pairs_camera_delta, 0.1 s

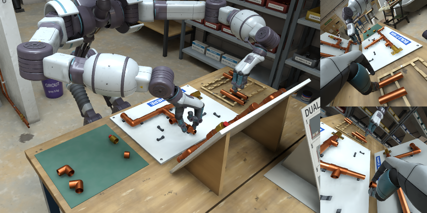R 115 78 1160, 4 87 48, 93 -21 29, 10, tips 22 36 153, 24 77 155, 9 56 79. L 372 -90 1410, -4 82 57, 72 -37 59, 15, tips 22 -33 153, 23 -82 154, 8 -55 92. Base. Camera 1607, 4 -82 -57

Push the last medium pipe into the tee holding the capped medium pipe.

R: position x=+25 y=-1 z=+19 rotation rx=-1.4 ry=-8.1 rz=-5.1 grip=-10 thumb thumb_x=+2 thumb_y=+17 thumb_z=-5 index index_x=+2 index_y=-17 index_z=-5 middle middle_x=+0 middle_y=+0 middle_z=+0 | L: position x=+35 y=-11 z=+28 rotation rx=+0.4 ry=+0.1 rz=-0.2 grip=-1 thumb thumb_x=+0 thumb_y=+0 thumb_z=+0 index index_x=+0 index_y=+0 index_z=+0 middle middle_x=+0 middle_y=+0 middle_z=+0 | base forward=+0 left=+0 turn_left=+0.0
